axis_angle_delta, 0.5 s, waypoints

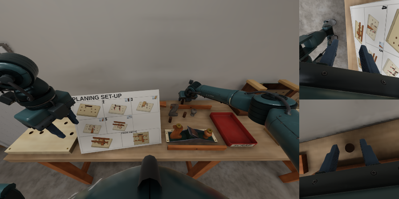R 690 -257 48, 51 0 -86, -1 -100 0, 45. L 309 282 252, 0 1 -100, 97 -26 0, 45. Base. Head 0 41. Camera 114 0 553, 75 0 -66, 0 -100 0

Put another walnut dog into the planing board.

right position: 0.0 -0.1 -0.2; rotation: -0.02 -0.86 -0.52 0.1; gripper: 0.5
left position: 0.0 0.0 0.0
base: 0.0 0.0 0.0
